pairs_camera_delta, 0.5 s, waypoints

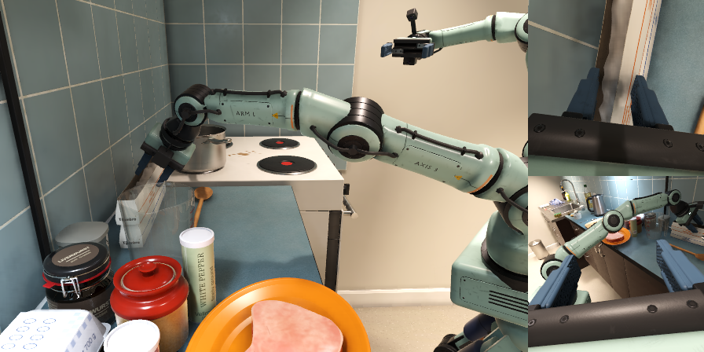R 370 -329 988, -52 38 -77, -86 -18 48, 94. L -253 -5 841, -56 58 59, 82 51 26, 41. Camera 1274, 0 -94 -33

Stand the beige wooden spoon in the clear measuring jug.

R: position x=+0 y=+0 z=+0 | L: position x=+55 y=-21 z=-17 rotation rx=-3.5 ry=+2.2 rz=-8.2
